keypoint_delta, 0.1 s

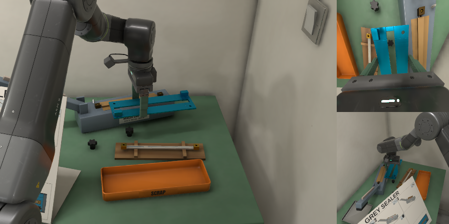R -49 673 1034, 0 100 0, -29 0 96, 85. Base. Camera 780, 3 56 83, 100 -5 0

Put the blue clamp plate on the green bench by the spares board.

R551523491490500507511500492
